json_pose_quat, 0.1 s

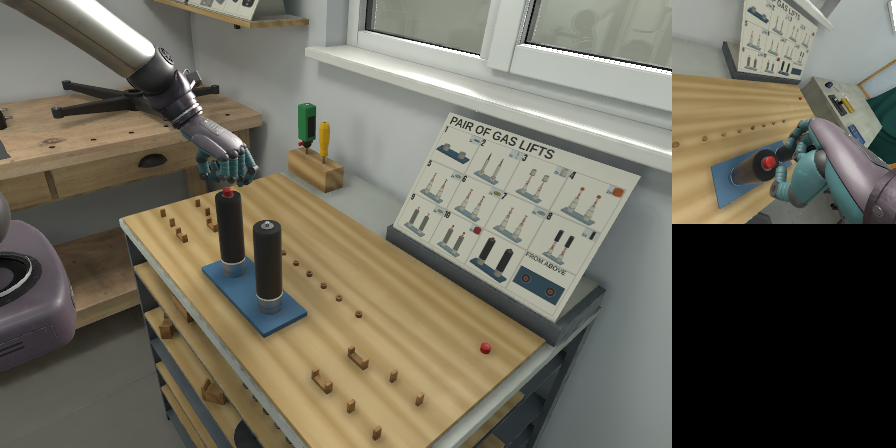R 454 30 235, 0 1 -100, 64 -76 0, 17, tips 17 26 106, 16 72 110, 7 44 74, -10 41 66, -21 39 60. Base. Camera 101 -680 629, 57 64 -52, 77 -64 5
{"arm": {"position": [0.454, 0.030, 0.235], "rotation": [0.003, -0.939, -0.343, -0.001], "gripper": 0.017, "thumb": [0.017, 0.026, 0.106], "index": [0.016, 0.072, 0.110], "middle": [0.007, 0.044, 0.074], "ring": [-0.010, 0.041, 0.066], "little": [-0.021, 0.039, 0.060]}, "base": [0.000, 0.000, 0.000]}

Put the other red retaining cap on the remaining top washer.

{"arm": {"position": [0.484, -0.031, 0.237], "gripper": 0.015, "index": [0.017, 0.068, 0.107], "middle": [0.006, 0.043, 0.074], "ring": [-0.010, 0.040, 0.065]}}
